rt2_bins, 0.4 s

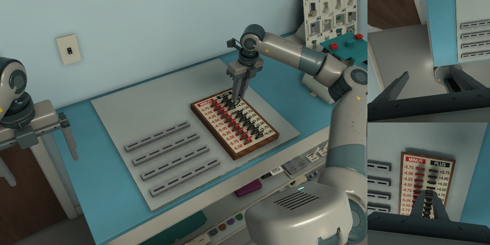R 620 -393 133, 0 1 -100, -1 -100 -1, 23. L 501 317 328, 0 0 -100, 0 -100 0, 128. Base. Camera 21 271 917, 55 -38 -74, -52 -85 5

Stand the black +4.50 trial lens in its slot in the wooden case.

0 128 127 128 128 128 128 255 128 128 128 128 128 128 0 128 128 128
